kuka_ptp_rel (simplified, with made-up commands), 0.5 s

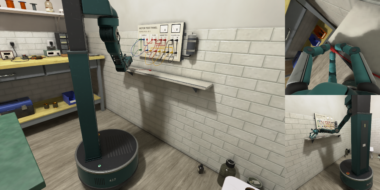R joints -62 35 68 79 -56 94, 233 637 818, -20 73 -65, 44 -53 -73, 16, tips 0 -16 152, 14 8 153, -14 8 153. Torso joints 518. Base. Camera -40 -1054 1133, 30 88 -37, 95 -32 1

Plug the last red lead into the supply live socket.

PTP_REL {A1 0.19, A2 0.27, A3 -0.59, A4 0.45, A5 -0.51, A6 -0.56}
GRIP(0.0)
SET_thumb({thumb_x 0.0, thumb_y 5.6, thumb_z -0.9})
SET_index({index_x -7.5, index_y -4.0, index_z -2.8})
SET_middle({middle_x 6.3, middle_y -3.6, middle_z -2.3})
